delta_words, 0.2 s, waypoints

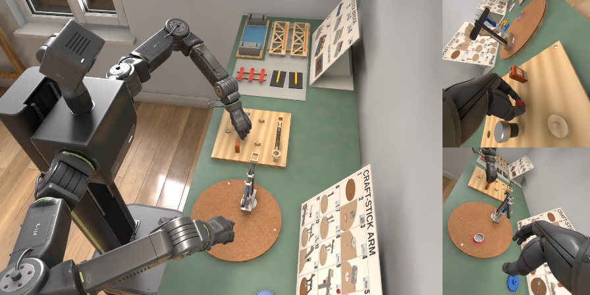R -52 817 376, 0 100 0, 71 0 70, 47, tips 13 10 104, 20 69 106, 5 69 105, -9 34 55, -18 33 50. L 30 996 883, 19 98 7, -32 0 95, 2, tips 12 -29 104, 13 -49 105, 5 -37 55, -8 -34 50, -18 -33 45. Base. Camera 1014, -4 77 64, 100 5 0

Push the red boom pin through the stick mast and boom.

R right 0 open 1t500500500i500500500r500500500l500500500 L up 7 near 1 close 2t502482494i503517493m500500498r500499498l500499498 B500500500
